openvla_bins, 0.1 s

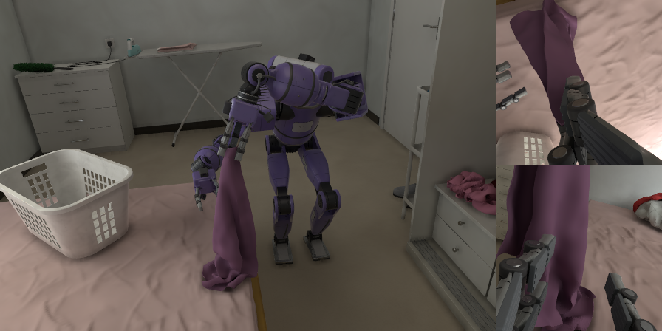R -139 141 1382, 23 56 -79, -97 16 -17, 61. L -54 -38 1160, -30 93 23, 8 27 -96, 0. Camera 1375, -7 -90 -43

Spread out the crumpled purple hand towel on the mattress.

128 129 129 128 128 128 121 128 128 128 128 128 128 0
